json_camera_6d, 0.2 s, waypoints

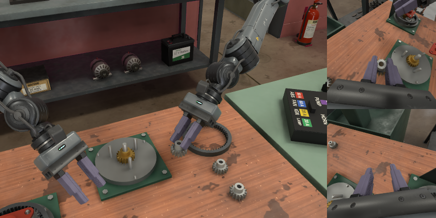R -156 173 653, 62 78 7, -55 50 -67, 42. L 43 83 783, -54 83 -12, -74 -41 54, 23. Base. Camera 658, 0 -80 -60
{"right": {"position": [-0.156, 0.173, 0.653], "rotation": [0.561, -0.372, -0.740, -0.551, 0.499, -0.669], "gripper": 0.042}, "left": {"position": [0.043, 0.083, 0.783], "rotation": [-0.395, -0.382, -0.836, -0.741, -0.406, 0.536], "gripper": 0.023}, "base": [0.000, 0.000, 0.000]}

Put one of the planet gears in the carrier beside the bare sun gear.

{"right": {"position": [-0.156, 0.173, 0.653], "rotation": [0.559, -0.371, -0.741, -0.552, 0.501, -0.667], "gripper": 0.042}, "left": {"position": [-0.009, 0.084, 0.783], "rotation": [-0.446, -0.413, -0.794, -0.653, -0.457, 0.604], "gripper": 0.019}, "base": [0.000, 0.000, 0.000]}
